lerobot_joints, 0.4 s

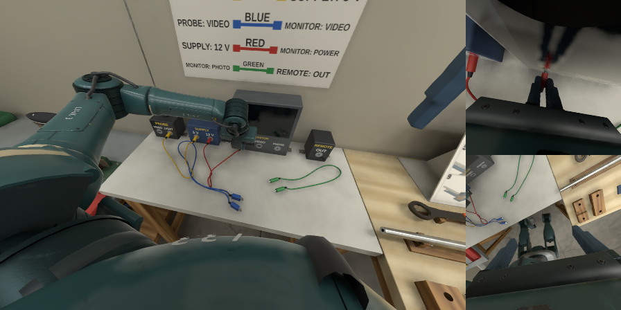R joints 149 38 -107 107 -41 98 -114, 323 -142 1207, 0 0 -100, 0 -100 0, 110. L joints 89 47 -100 111 -119 76 -97, 507 204 894, 41 9 -91, 23 -97 0, 11. Torso joints 367. Base. Head 26 46. Camera 102 36 1296, 62 31 -72, 44 -90 0
{"right_j1.pos": 148.5, "right_j2.pos": 38.0, "right_j3.pos": -106.7, "right_j4.pos": 106.8, "right_j5.pos": -41.1, "right_j6.pos": 98.2, "right_j7.pos": -114.5, "right_grip.pos": 100, "left_j1.pos": 89.0, "left_j2.pos": 47.2, "left_j3.pos": -99.7, "left_j4.pos": 111.1, "left_j5.pos": -119.3, "left_j6.pos": 75.9, "left_j7.pos": -97.3, "left_grip.pos": 10, "t1.pos": 366.5, "forward.pos": 0.0, "left.pos": 0.0, "turn_left.pos": 0.0, "pan.pos": 26.3, "tilt.pos": 45.8}

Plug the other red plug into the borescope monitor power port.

{"right_j1.pos": 148.4, "right_j2.pos": 37.9, "right_j3.pos": -106.7, "right_j4.pos": 106.7, "right_j5.pos": -41.2, "right_j6.pos": 98.2, "right_j7.pos": -114.5, "right_grip.pos": 100, "left_j1.pos": 88.9, "left_j2.pos": 47.0, "left_j3.pos": -99.7, "left_j4.pos": 110.1, "left_j5.pos": -119.2, "left_j6.pos": 75.5, "left_j7.pos": -98.0, "left_grip.pos": 0, "t1.pos": 366.6, "forward.pos": -0.1, "left.pos": 0.0, "turn_left.pos": 0.0, "pan.pos": 26.3, "tilt.pos": 45.8}
